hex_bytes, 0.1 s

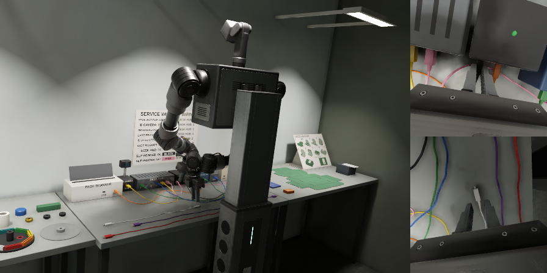R 13 621 1677, 14 98 11, 61 0 -79, 24. L -81 630 2005, -21 94 28, 78 -1 62, 11. Base. Camera 1436, 2 17 98, 99 -10 0

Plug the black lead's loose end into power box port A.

800800800800800800C86800800800800800800FFF800800800
